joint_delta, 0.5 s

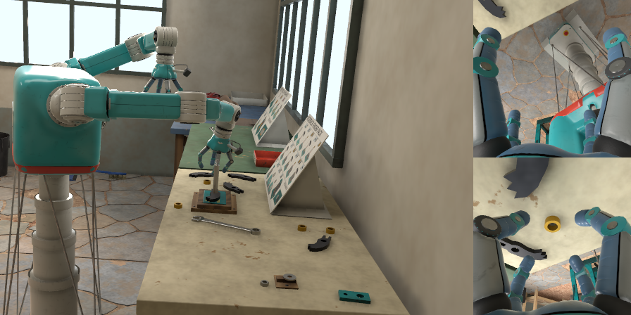R joints 88 36 -84 70 -71 75 63, 532 -101 66, -11 21 -97, -95 25 17, 67, tips 0 -41 123, 41 0 123, 0 40 123, -41 0 123. L joints 116 22 -67 84 -66 98 0, 350 -55 295, 0 0 -100, 0 -100 0, 126, tips 0 73 123, 73 0 123, 0 -73 123, -73 0 123. Torso joints 430. Base. Camera -127 -1811 549, 39 89 -23, 92 -38 8

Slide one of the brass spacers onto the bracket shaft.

R500502500503499499501494t500502500i498500500m500498500r503500500
